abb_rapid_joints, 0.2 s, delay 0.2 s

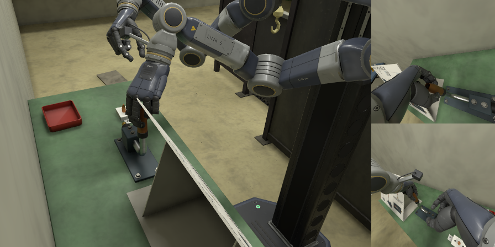R joints 57 49 -30 93 86 -103 14, 456 -250 247, -21 68 -70, 95 30 0, 13, tips 15 27 124, 15 66 125, 6 44 74, -10 40 66, -21 39 60. L joints -68 63 43 70 -75 -96 53, 509 -67 166, 0 0 -100, -77 -64 0, 16, tips 16 -31 124, 24 -62 126, 6 -62 125, -10 -40 64, -21 -39 58. Torso joints 573. Base. Camera 720 545 607, -39 -72 -58, -89 45 4
T_ROB_R: MoveAbsJ [56.7,48.9,-29.7,93.3,86.0,-102.8,13.9], vmax, fine, tool0;
T_ROB_R: g_MoveTo 12.5;
T_ROB_R: Set_thumb [14.7,27.4,124.4];
T_ROB_R: Set_index [15.3,66.1,125.5];
T_ROB_R: Set_middle [6.1,43.6,74.1];
T_ROB_R: Set_ring [-9.7,40.5,66.1];
T_ROB_R: Set_little [-20.9,39.3,60.0];
T_ROB_L: MoveAbsJ [-68.5,63.1,42.9,69.8,-75.3,-96.4,52.6], vmax, fine, tool0;
T_ROB_L: g_MoveTo 16.3;
T_ROB_L: Set_thumb [15.7,-30.8,124.1];
T_ROB_L: Set_index [24.1,-62.4,125.5];
T_ROB_L: Set_middle [6.2,-61.9,125.3];
T_ROB_L: Set_ring [-9.6,-40.4,64.3];
T_ROB_L: Set_little [-21.1,-38.9,58.1];
Set_torso [572.6];
Set_base [0.0,0.0,0.0];

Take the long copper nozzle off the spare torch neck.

T_ROB_R: MoveAbsJ [56.8,48.8,-29.6,93.6,86.1,-102.9,13.9], vmax, fine, tool0;
T_ROB_R: g_MoveTo 12.4;
T_ROB_R: Set_thumb [14.8,27.6,124.6];
T_ROB_R: Set_index [15.1,66.6,125.5];
T_ROB_R: Set_middle [6.0,43.7,73.5];
T_ROB_R: Set_ring [-9.8,40.5,65.3];
T_ROB_R: Set_little [-20.6,39.4,60.1];
T_ROB_L: MoveAbsJ [-68.4,64.0,42.3,69.8,-75.7,-97.2,52.0], vmax, fine, tool0;
T_ROB_L: g_MoveTo 0.2;
T_ROB_L: Set_thumb [18.8,-62.9,110.0];
T_ROB_L: Set_index [20.9,-43.7,118.3];
T_ROB_L: Set_middle [5.4,-44.3,116.6];
T_ROB_L: Set_ring [-9.5,-40.4,60.0];
T_ROB_L: Set_little [-20.3,-39.2,54.2];
Set_base [-0.2,-0.1,0.0];
